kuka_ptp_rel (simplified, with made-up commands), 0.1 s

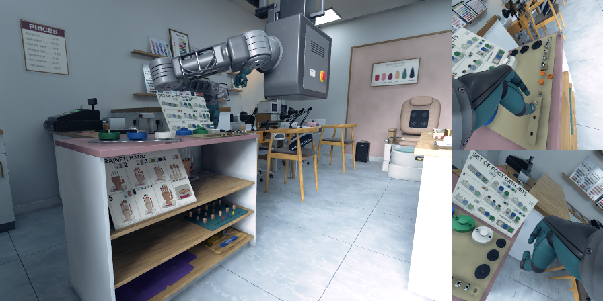R joints 97 70 -74 110 76 -82 40, 544 -332 1102, 1 0 -100, 100 -1 1, 11, tips 17 29 107, 17 65 108, 7 44 74, -10 40 66. L joints 73 41 -86 118 59 -56 27, 452 7 862, 1 1 -100, -57 82 0, 12, tips 15 -27 124, 15 -66 126, 6 -43 75, -10 -40 66. Torso joints 270. Base. Camera -438 948 916, 65 -75 -15, -76 -65 0

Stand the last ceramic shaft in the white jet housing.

R: GRIP(10.8)
L: PTP_REL {A1 -0.45, A2 -0.14, A3 -0.21, A4 -0.23, A5 -0.58, A6 0.29, A7 0.06}
